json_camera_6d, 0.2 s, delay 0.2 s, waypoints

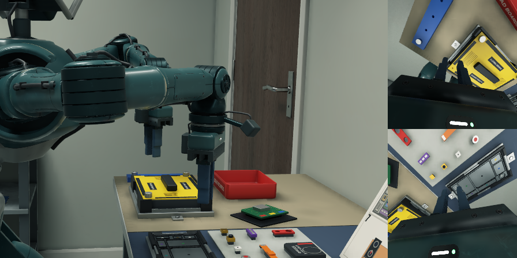R 21 122 1074, -3 99 13, -23 12 -96, 23. L -105 57 1485, -3 99 16, 59 14 -79, 23. Base. Camera 371, 3 -99 -14
{"right": {"position": [0.021, 0.122, 1.074], "rotation": [0.972, 0.061, -0.227, -0.233, 0.123, -0.965], "gripper": 0.023}, "left": {"position": [-0.105, 0.057, 1.485], "rotation": [0.805, -0.073, 0.589, 0.593, 0.145, -0.792], "gripper": 0.023}, "base": [0.000, 0.000, 0.000]}

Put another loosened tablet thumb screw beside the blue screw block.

{"right": {"position": [0.021, 0.123, 1.074], "rotation": [0.972, 0.061, -0.227, -0.233, 0.124, -0.964], "gripper": 0.023}, "left": {"position": [-0.054, 0.071, 1.401], "rotation": [0.926, -0.034, 0.375, 0.375, 0.154, -0.914], "gripper": 0.023}, "base": [0.000, 0.000, 0.000]}
